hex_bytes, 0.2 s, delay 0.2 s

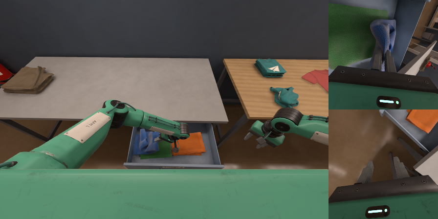R 437 591 224, 0 100 -1, -71 1 70, 50. L -49 772 303, -73 69 1, -69 -73 2, 8. Base. Head 0 54. Camera 1540, 0 81 58, 100 0 0

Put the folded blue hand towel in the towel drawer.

8008008008008008008AD7F97167C1800800800F5A800800800800800
